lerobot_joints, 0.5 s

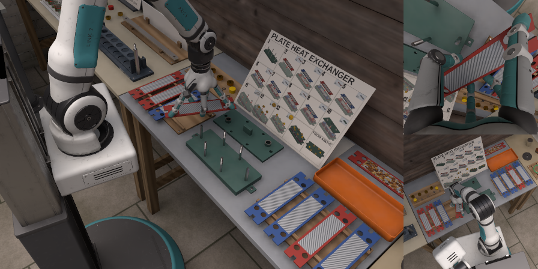R joints -16 14 129 0 37 -61, 442 110 114, 0 0 -100, 23 97 0, 59, tips 0 -39 147, 102 -33 138, 20 30 146, -21 30 146, -102 -33 138. Torso joints 667. Base. Camera 50 -701 886, 31 63 -71, 90 -43 2
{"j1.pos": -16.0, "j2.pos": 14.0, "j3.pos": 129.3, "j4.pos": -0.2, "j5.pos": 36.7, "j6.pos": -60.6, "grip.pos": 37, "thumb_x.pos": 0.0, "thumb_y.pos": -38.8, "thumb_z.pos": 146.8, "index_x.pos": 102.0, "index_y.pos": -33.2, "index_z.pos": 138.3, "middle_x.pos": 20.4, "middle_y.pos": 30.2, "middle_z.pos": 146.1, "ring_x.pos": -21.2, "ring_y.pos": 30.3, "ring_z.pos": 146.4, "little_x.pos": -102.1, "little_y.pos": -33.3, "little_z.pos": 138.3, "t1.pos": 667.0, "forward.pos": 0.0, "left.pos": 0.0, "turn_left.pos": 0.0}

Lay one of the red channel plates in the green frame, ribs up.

{"j1.pos": -8.6, "j2.pos": 13.1, "j3.pos": 130.5, "j4.pos": 0.1, "j5.pos": 36.5, "j6.pos": -48.1, "grip.pos": 28, "thumb_x.pos": 0.0, "thumb_y.pos": -35.3, "thumb_z.pos": 145.8, "index_x.pos": 106.0, "index_y.pos": -34.4, "index_z.pos": 134.8, "middle_x.pos": 19.2, "middle_y.pos": 28.0, "middle_z.pos": 145.3, "ring_x.pos": -20.3, "ring_y.pos": 27.7, "ring_z.pos": 145.6, "little_x.pos": -106.0, "little_y.pos": -34.4, "little_z.pos": 134.8, "t1.pos": 667.0, "forward.pos": 0.0, "left.pos": 0.0, "turn_left.pos": 0.0}
